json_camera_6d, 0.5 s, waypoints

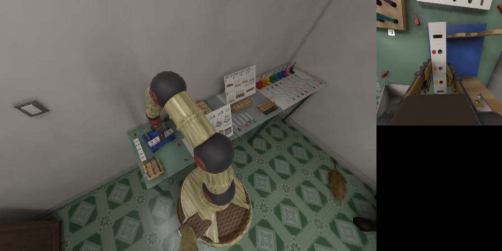R -217 89 994, -1 57 82, -62 -65 44, 37. Camera 969, 0 -57 -82
{"arm": {"position": [-0.217, 0.089, 0.994], "rotation": [-0.783, 0.509, -0.359, -0.623, -0.645, 0.442], "gripper": 0.037}}

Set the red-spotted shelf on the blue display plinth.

{"arm": {"position": [-0.217, 0.096, 1.005], "rotation": [-0.782, 0.509, -0.359, -0.623, -0.646, 0.441], "gripper": 0.025}}
